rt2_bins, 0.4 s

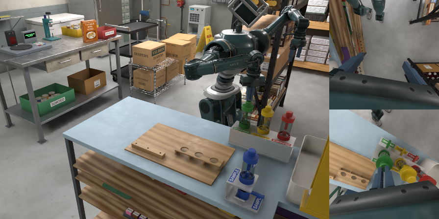R 349 -334 268, 1 -1 -100, 59 81 0, 7. L 304 246 351, 0 0 -100, -1 100 0, 110. Base. Camera 963 -1516 861, -64 61 -47, 69 73 1

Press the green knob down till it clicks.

0 128 128 121 128 128 128 236 128 128 128 128 128 128 0 128 128 128
